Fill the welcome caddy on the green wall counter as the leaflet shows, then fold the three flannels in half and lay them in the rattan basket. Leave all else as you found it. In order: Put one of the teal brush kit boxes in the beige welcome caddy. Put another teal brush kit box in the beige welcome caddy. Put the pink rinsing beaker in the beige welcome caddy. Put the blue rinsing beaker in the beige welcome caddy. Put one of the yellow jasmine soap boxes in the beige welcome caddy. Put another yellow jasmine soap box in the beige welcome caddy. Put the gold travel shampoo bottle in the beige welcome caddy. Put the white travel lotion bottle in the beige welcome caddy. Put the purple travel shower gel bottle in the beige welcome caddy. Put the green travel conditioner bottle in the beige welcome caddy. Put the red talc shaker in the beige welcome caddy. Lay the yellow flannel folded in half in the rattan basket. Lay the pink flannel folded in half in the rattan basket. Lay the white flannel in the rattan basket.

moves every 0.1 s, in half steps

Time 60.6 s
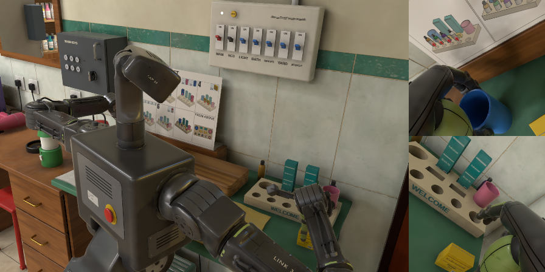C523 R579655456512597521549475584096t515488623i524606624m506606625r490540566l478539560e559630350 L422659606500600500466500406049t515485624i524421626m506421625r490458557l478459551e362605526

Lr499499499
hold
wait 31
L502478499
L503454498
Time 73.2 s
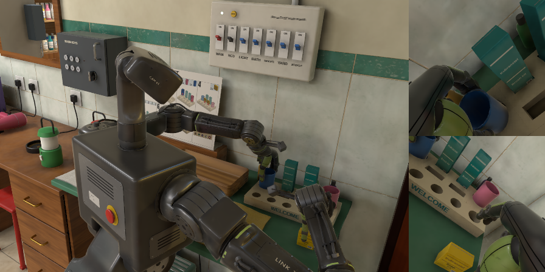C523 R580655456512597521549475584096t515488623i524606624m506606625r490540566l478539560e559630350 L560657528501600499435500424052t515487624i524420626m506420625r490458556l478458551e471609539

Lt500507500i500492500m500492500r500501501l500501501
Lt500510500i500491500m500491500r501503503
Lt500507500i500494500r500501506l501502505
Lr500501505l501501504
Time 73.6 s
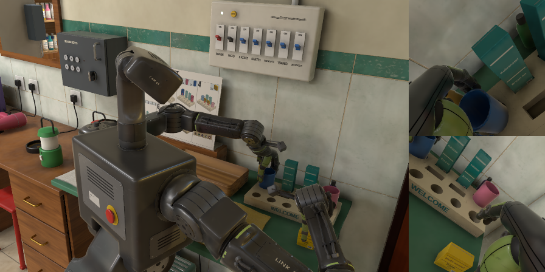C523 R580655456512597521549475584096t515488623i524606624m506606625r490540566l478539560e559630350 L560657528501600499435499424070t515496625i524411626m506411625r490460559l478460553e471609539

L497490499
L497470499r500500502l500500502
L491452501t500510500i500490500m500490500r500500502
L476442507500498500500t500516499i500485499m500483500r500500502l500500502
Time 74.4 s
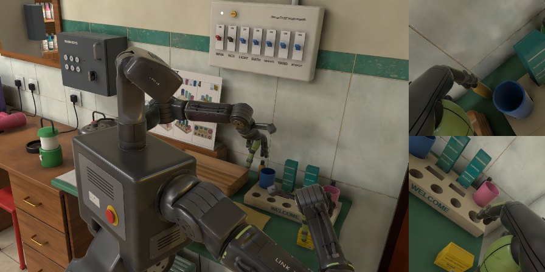C523 R580655456512597521549475583096t515488623i524606624m506606625r490540566l478539560e559631350 L548643532502600499440500420096t515512623i524394624m506394625r490460566l478461559e461602545

L414480530501486502500l501500501
L416482532503488501500
L415494535503490501500
L417496538504492499500
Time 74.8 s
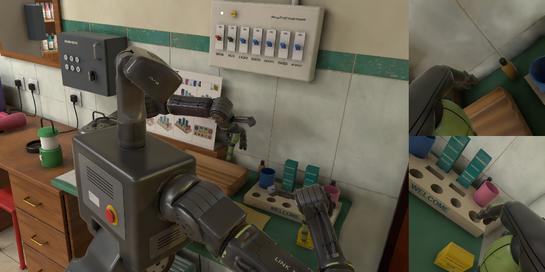C523 R580655456512597521549476584096t515488623i524606624m506606625r490540566l478539560e559630350 L529640539501600501448502415096t515512623i524395625m506394625r490460566l479461560e446600551

L417498541504492499500
L417498541504492499500
L416500539506494498500
L418500540505494497500
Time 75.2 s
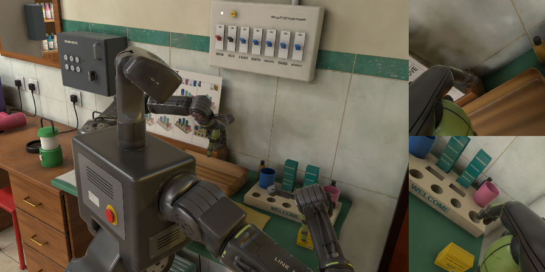C523 R580655456512597521549475584096t515488623i524606624m506606625r490540566l478539560e559630350 L511640548503600506453506412096t515512623i524395625m506394625r490460566l479461560e428602554

L418498540505494497500
L418498540504494499500
L417500541504492499500e410502487
L418500540506492498500e409498481
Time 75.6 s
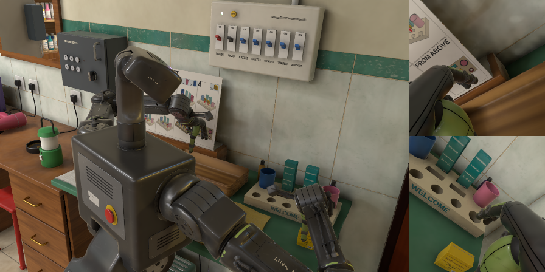C523 R579655456512597521549475584096t515488623i524606624m506606625r490540566l478539560e559630350 L494640557504599510458510410096t515512623i524395625m506394625r490460566l479461560e407603553

L418498540506492498500
L418498540505492497500
L417500538505494497500
L417500538506494498500
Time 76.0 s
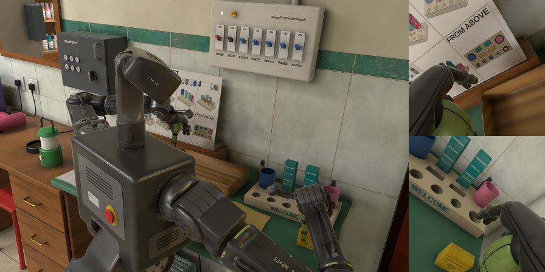C523 R579655456512597521549475584096t515488623i524606624m506606625r490540566l478539560e559630350 L476640566506599514463515408096t515512623i524395625m506394625r490460566l479461560e387604546

L418498540506492498500
L418498540506492498500
L420500539506494498500
L420500539506494498500
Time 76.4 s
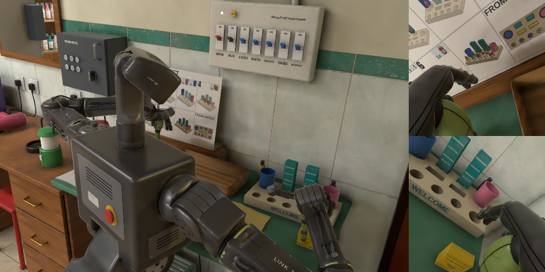C523 R579655456512597521549475584096t515488623i524606624m506606625r490540566l478539560e559630350 L458640575506598519468520407096t515512623i524395625m506394625r490460566l479461560e371605535

L420502539505492497500
L423508536505492497500
L432522535504494499500
Re500498500 L445544529e472504461
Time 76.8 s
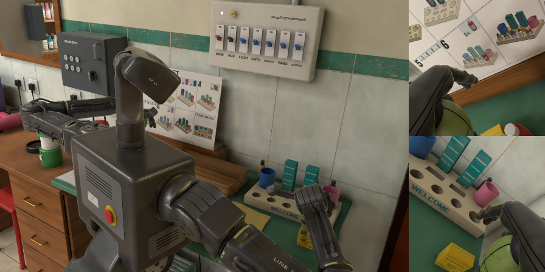C523 R579655456512597521549475584096t515488623i524606624m506606625r490540566l478539560e559630350 L442643584507597523473524407096t515512623i524395625m506394625r490460566l479461560e359605522

L461556524
L473552518
L483536511
L492516503
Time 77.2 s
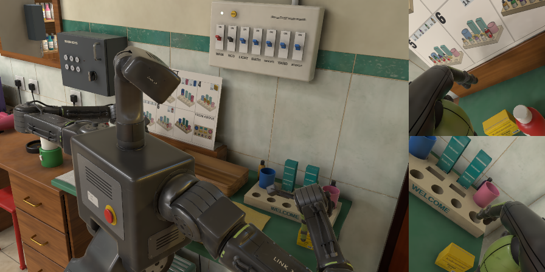C523 R579655456512597521549475584096t515488623i524606624m506606625r490540566l478539560e559630350 L435654588507597523473524407096t515512623i524395625m506394625r490460566l479461560e357605519

hold
hold
hold
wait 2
L504498502
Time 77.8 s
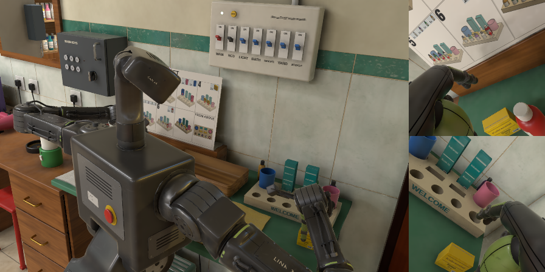C523 R579655456512597521549475584096t515488623i524606624m506606625r490540566l478539560e559630350 L435654588507597523473524407096t515512623i524395625m506394625r490460566l479461560e357605518

L506498501
hold
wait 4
Ri498500500m500493500
Ri496500500m499470495
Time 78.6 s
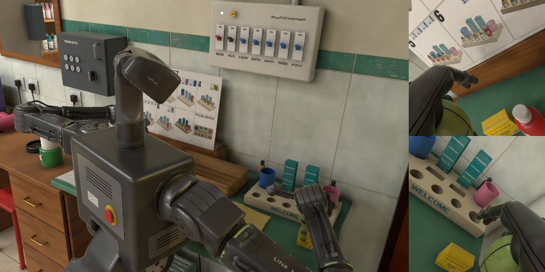C523 R579655456512597521549475584096t515488623i523606624m506605625r490540566l478539560e559630350 L435654588507597523473524407096t515512623i524395625m506394625r490460566l479461560e357605519

Ri493500500m499446475
Ri493499500m500449459
Ri496499500m501471457
hold
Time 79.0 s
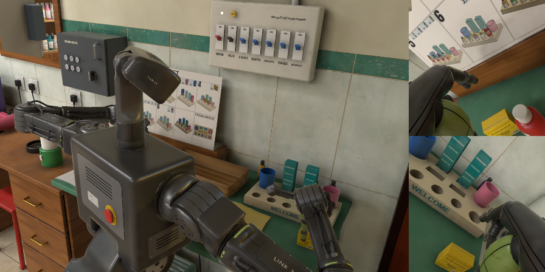C523 R579655456512597521549475584073t515488623i516605624m505545585r490540566l478539560e559630350 L435654588507597523473524407096t515512623i524395625m506394625r490460566l479461560e357605519

Rm501499491
Rm501500497
hold
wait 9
R500502500t500504501i499498501
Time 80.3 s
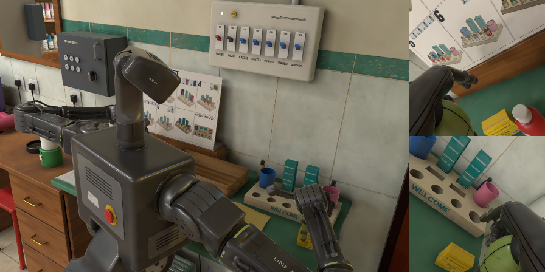C523 R579655456512597521549475584072t515488623i515605624m507544575r490540566l478539560e559630350 L435654588507597523473524407096t515512623i524395625m506394625r490460566l479461560e357605519

R500506500t500516501i499489501
R502510499i500489501
R502510499t500512500i500487500
R503510501t500512500i500487500
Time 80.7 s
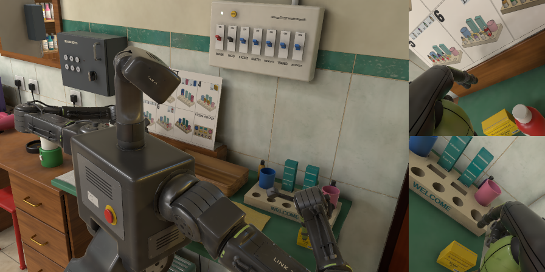C523 R579657456512597521549475584048t515505624i515590625m507544575r490540566l478539560e559631350 L435654588507597523473524407096t515512623i524395625m506394625r490460566l479461560e357605519

R501512502t500515500i500487500
R500512500t500514500i500487500 L500498500
R500512500t500506500
R502512499t500502500m500500499r500500499l500500499
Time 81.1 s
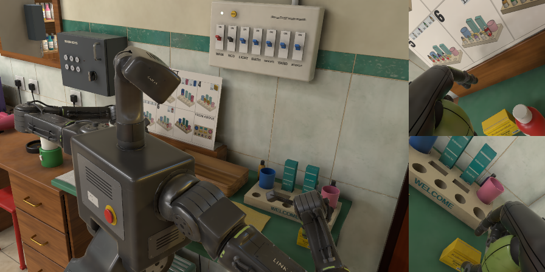C523 R579660456512597521549476584027t515519624i515575625m507544574r490540566l478539560e558632350 L435654588507597523473524407096t515512623i524395625m506394625r490460566l479461560e357605519

R502512499t500501500i500496500m499500500r500501500l501500500
R502512499t500503500i500496500r500501500
R500512500t501500500i500499500r500500501
R500512500t501506499i501494499m500500499r500500499l500500499
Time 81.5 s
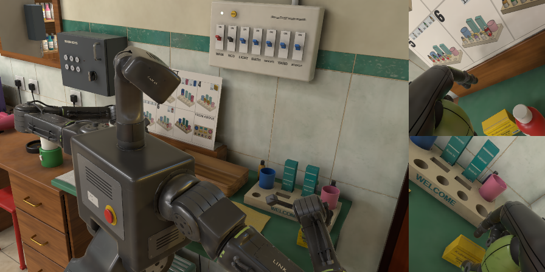C523 R579662456512597521549476584024t515520624i515573625m506544574r490540566l479539560e558633350 L435654588507597523473524407096t515512623i524395625m506394625r490460566l479461560e357605519

R500512500t500500499i500501500m501500500r500499500l499500500
R500510500t500504500i500496500m500500499r500500499l500500499
R502506499t499498501i499502501m500500501r500500501l500500501
R502502499t500504500i500496500m500500499r500500499l501500500
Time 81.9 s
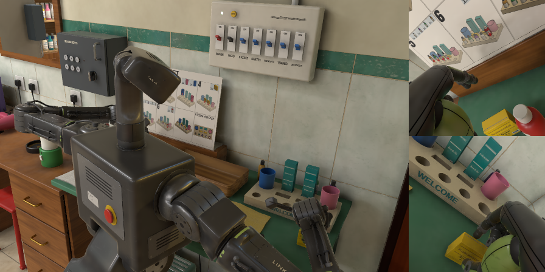C523 R580664456512597521549475584020t515523624i515571626m506544574r490540566l479539560e557634350 L435654588507597523473524407096t515512623i524395625m506394625r490460566l479461560e357605519

Rt500499500i500501500m500500501r500500501
Rt500505500i500494500
hold
Rt500504500
Rt500504500i500494500
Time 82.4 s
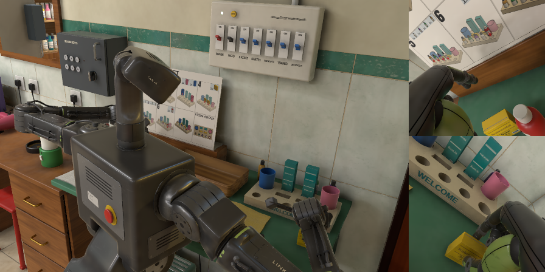C523 R579664456512597521549475584013t515527624i515566626m506543574r490540566l479539559e557634350 L435654588507597523473524407096t515512623i524395625m506394625r490460566l479461560e357605519

Rt500504500i500494500
Rt500504500i501494500
Rt500501500i500497499
Rt500505498i501493497m500500499r500500499
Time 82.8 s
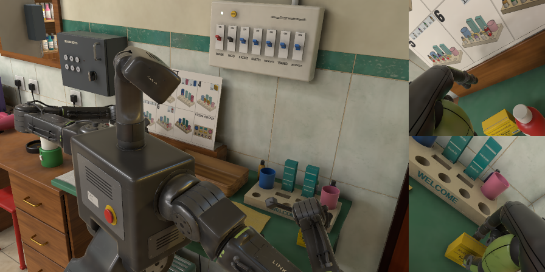C523 R579664456512597521549475584009t515529625i516562626m506544574r490540566l479539559e557634350 L435654588507597523473524407096t515512623i524395625m506394625r490460566l479461560e357605519

Rt501511497i502489496m500500497r500500497l500500497
Rt501514496i502488496
Rm500500497r500500497
Rm500500497r500500497l501500498
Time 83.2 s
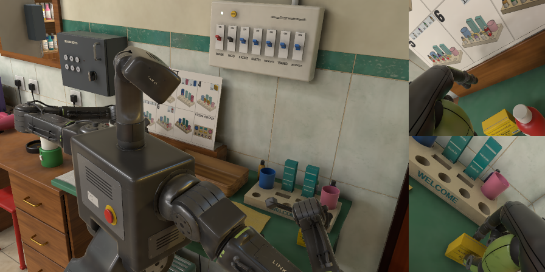C523 R580664456512597521549475584008t515530624i516560625m506544571r490540563l479539557e557634350 L435654588507597523473524407096t515512623i524395625m506394625r490460566l479461560e357605519

Rm500500497r500500497l501501498
Rm500500497r500500497l501501498
Rm500500497r500500497l500500498
hold
Rm500500497r500501497l500500498
hold
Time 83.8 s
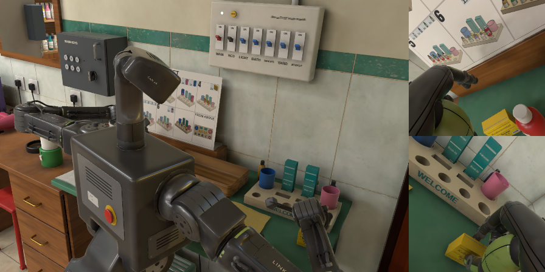C523 R579664456512597521549475584008t515530624i516560625m506544566r491540558l479540553e557634350 L435654588507597523473524407096t515512623i524395625m506394625r490460566l479461560e357605519

Rm500500497r499501498
Rm500501498r499501499l500501499
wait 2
Rt502513496m500500499r500502499l500501499
hold
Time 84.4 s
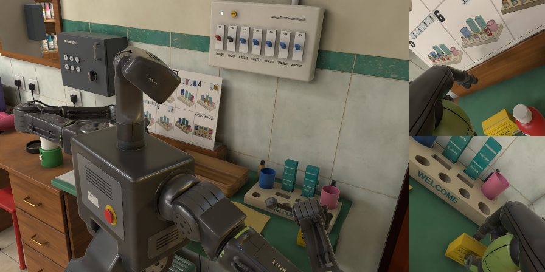C523 R580664456512597521549475584008t515530624i516560625m507545563r490542556l478542551e557634350 L435654588507597523473524407096t515512623i524395625m506394625r490460566l479461560e357605519

hold
hold
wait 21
R501484502
R501466504
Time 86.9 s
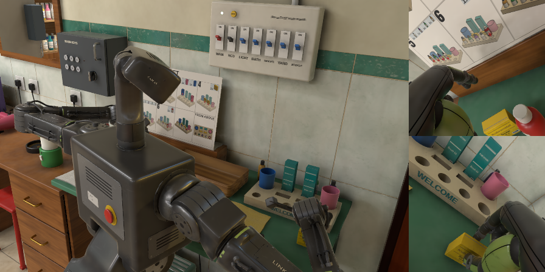C523 R580663456512597521549475583008t516530624i516560625m507545562r490543556l478542551e557634350 L435654588507597523473524407096t515512623i524395625m506394625r490460566l479461560e357605519

R500450507
R501442512
R505452526
R506466542500502500500
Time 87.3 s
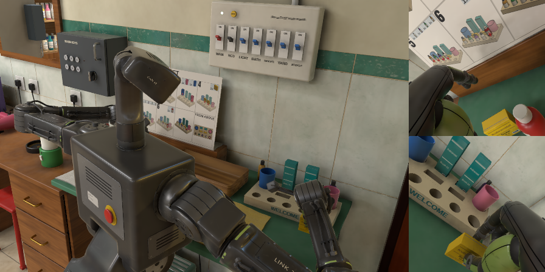C523 R580653460512597521549475583008t516530624i516560625m507545562r490543556l478542551e561634356 L435654588507597523473524407096t515512623i524395625m506394625r490460566l479461560e357605519

R508480555
R509490564499502498500
R509494568
R509494568500502500500
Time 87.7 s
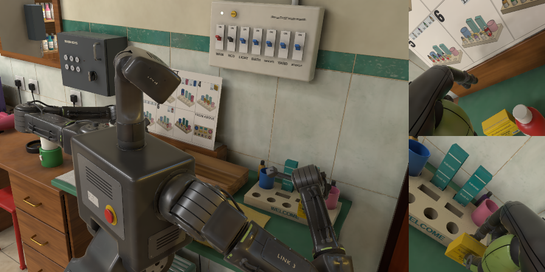C523 R581650473513597520550476583008t516530624i516560625m507545562r490543556l478542551e566642374 L435654588506597523473524407096t515512623i524395625m506394625r490460566l479461560e357605519

R510494565
R510496565502502499500
R513500563
R518504563
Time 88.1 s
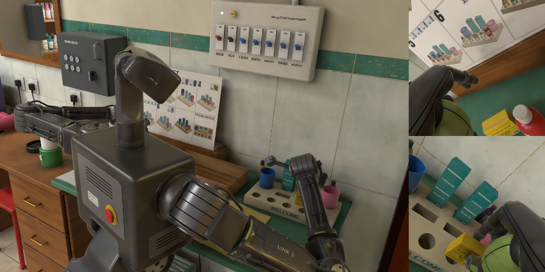C523 R584650488513597520551476582008t516530624i516560625m507545562r490543556l478542551e568645391 L435654588507597523473524407096t515512623i524395625m506394625r490460566l479461560e357605519

R521508561
R520512556
R518516541
R514516524
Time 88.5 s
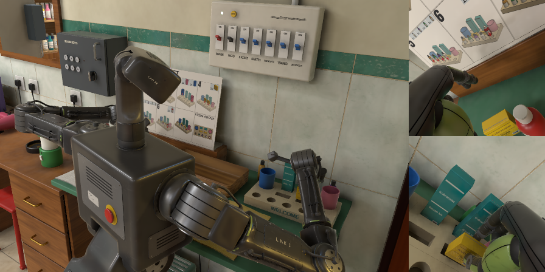C523 R588652501513597520551476582008t516530624i516560625m507545562r490543556l478542551e567646402 L435654589507597523473524407096t515512623i524395625m506394625r490460566l479461560e357605519

R507510510
hold
hold
hold
hold
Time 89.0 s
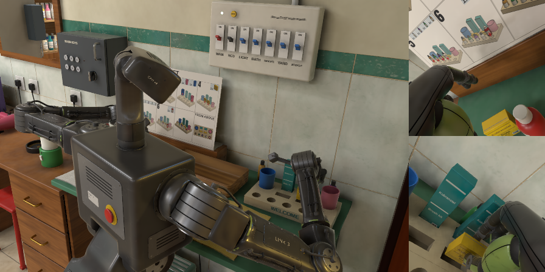C523 R589654502513597521551476582008t516530624i516560625m507545562r490543556l478542551e567646403 L435654588507597523473524407096t515512623i524395625m506394625r490460566l479461560e357605519

hold
hold
R499496496
hold
hold
R501498497
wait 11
R501500497498502501500
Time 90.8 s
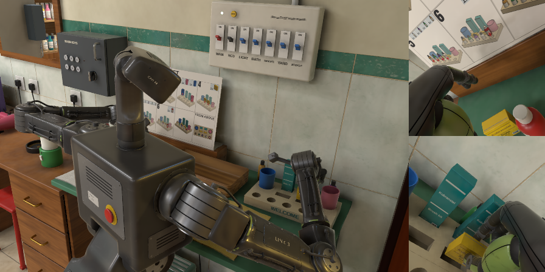C523 R589654502513597520552476582008t516530624i516560625m507545562r490543556l478542551e567646403 L435654588507597523473524407096t515512623i524395625m506394625r490460566l479461560e357605519

R502502499493502504500
R503504501492500503500
R503508498
R501508497
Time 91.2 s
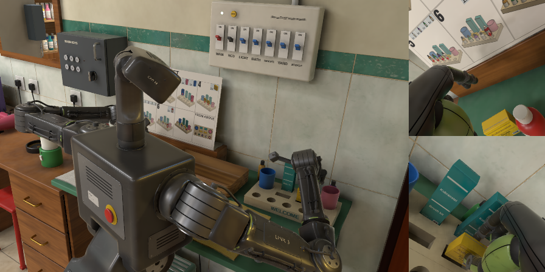C523 R589656502512598516552480583008t516530624i516560625m507545562r490543556l478542551e567645405 L435654589507597523473524407096t515512623i524395625m506394625r490460566l479461560e357605519

R501508497
R501506497
R501508497
R501512497
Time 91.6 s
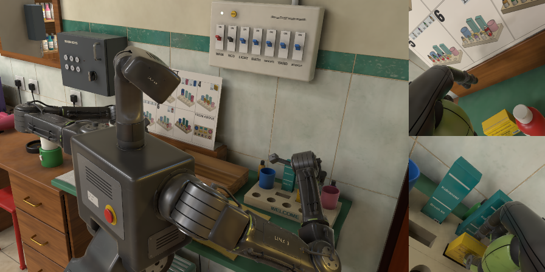C523 R589657502512598517552479583008t516530624i516560625m507545562r490543556l478542551e567646404 L435654588507597523473524407096t515512623i524395625m506394625r490460566l479461560e357605519

R501498497
hold
hold
hold
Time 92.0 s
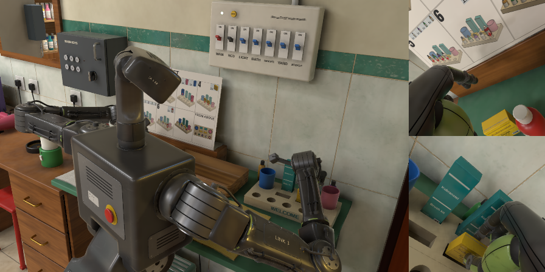C523 R589657502512598516552480583008t516530624i516560625m507545562r490543556l478542551e567646404 L435654589507597523473524407096t515512623i524395625m506394625r490460566l479461560e357605519

hold
hold
hold
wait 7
Rt500513496i502489497
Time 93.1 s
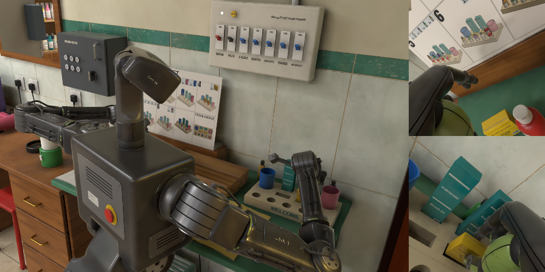C523 R589657502512598516552480583008t516530624i516560625m507545562r490543556l478542551e567646404 L435654588507597523473524407096t515512623i524395625m506394625r490460566l479461560e357605519

hold
hold
R499496498498498501500
R498494497495498503500
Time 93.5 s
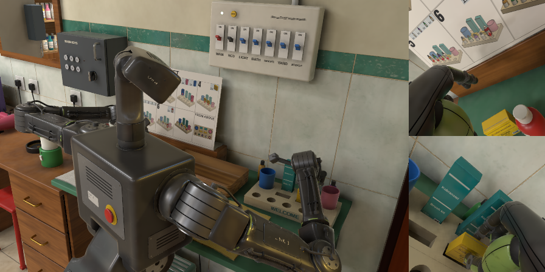C523 R589656502511598516552480583007t515531624i516561626m507545562r490543556l478542551e567646405 L435654588507597523473524407096t515512623i524395625m506394625r490460566l479461560e357605519

R498496497
R499500498
R499506498
R501508497
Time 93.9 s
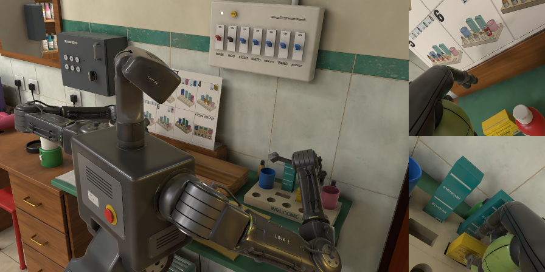C523 R589657502510598514552483584007t515531623i516561626m507545562r490543556l478542551e567645405 L435654588507597523473524407096t515512623i524395625m506394625r490460566l479461560e357605519

R501508497
R501510497
R501512497t502511497i501487496
R502496496
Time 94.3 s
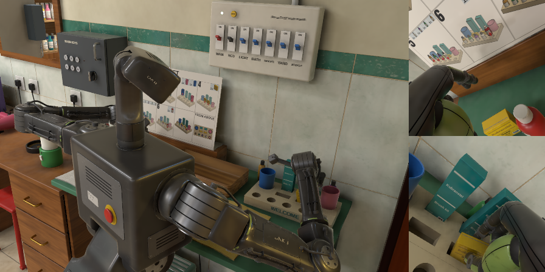C523 R588659503510598515552482584007t515532623i516561626m507545562r490543556l478542551e566646405 L435654588507597523473524407096t515512623i524395625m506394625r490460566l479461560e357605519

hold
hold
R499498498
hold
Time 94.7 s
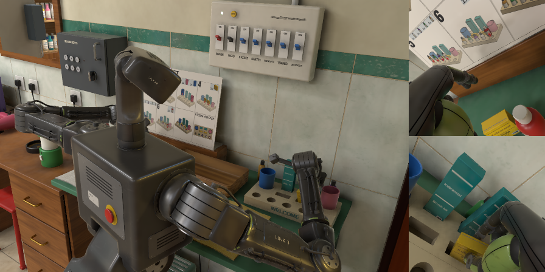C523 R589658502510598514552483584007t516531624i515561626m507545562r490543556l478542551e567646405 L435654588507597523473524407096t515512623i524395625m506394625r490460566l479461560e357605519

hold
hold
hold
hold
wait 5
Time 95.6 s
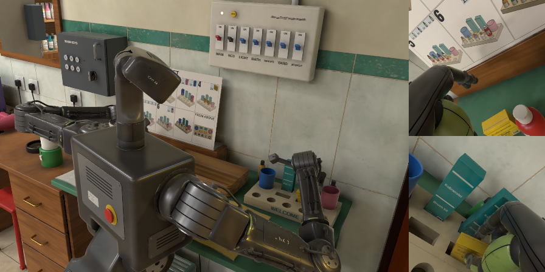C523 R589658502510598514552483584007t516531624i515561626m507545562r490543556l478542551e567646405 L435654588507597523473524407096t515512623i524395625m506394625r490460566l479461560e357605519

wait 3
R499496498501498502500
R498494497503496505500
R498494497507498507500
R499496496508498509500
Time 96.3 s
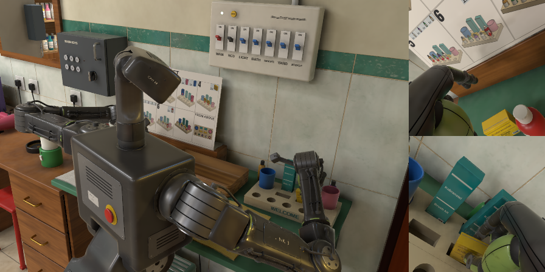C523 R588657503507598517551482584007t516531624i515561626m507545562r490543556l478542551e567646404 L435654588507597523473524407096t515512623i524395625m506394625r490460566l479461560e357605519

R501498497509498511500
R501498497509498511500
R501498494509496511500
R503498493508496509500
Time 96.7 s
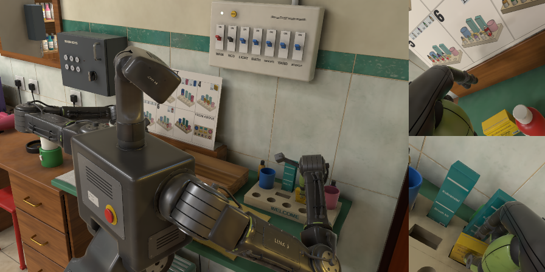C523 R588657503499597523550480584007t516531624i515561626m507545562r490543556l478542551e566647402 L435654588507597523473524407096t515512623i524395625m506394625r490460566l479461560e357605519

R504500495504498507500
R501498497502500503500
hold
hold
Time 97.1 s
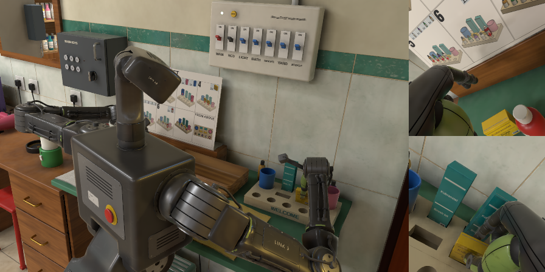C523 R588657502495597526551480584007t516531624i515561626m507545562r490543556l478542551e566648401 L435654588507597523473524407096t515512623i524395625m506394625r490460566l479461560e357605519

hold
R501498497
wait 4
Rt500511497
hold
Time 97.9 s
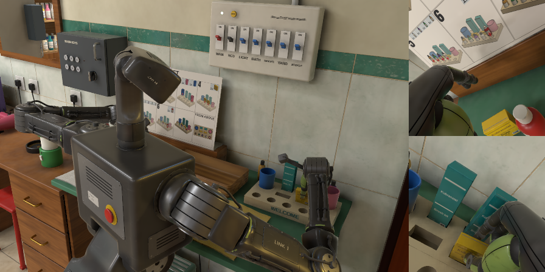C523 R588657502496597525550480584007t516531624i515561626m507545562r490543556l478542551e566648401 L435654588507597523473524407096t515512623i524395625m506394625r490460566l479461560e357605519

hold
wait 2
R501500497501500502500
R502502496501500504500
R502504496502498506500
